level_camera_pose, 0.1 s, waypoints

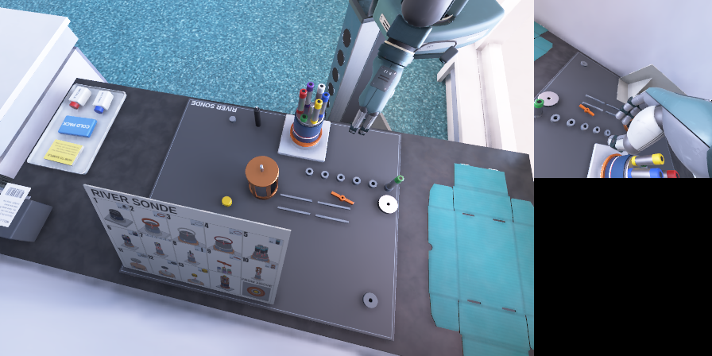R 214 503 335, 0 100 1, -57 0 -82, 32, tips 15 24 124, 24 70 125, 6 71 125. Base. Camera 732, -2 93 36, 100 2 0
R554626334500600501443500418032t500500500i500500500m500500500 B500500500

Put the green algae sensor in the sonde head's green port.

R564633327500600500453500412032i500501500m500499500 B500500501
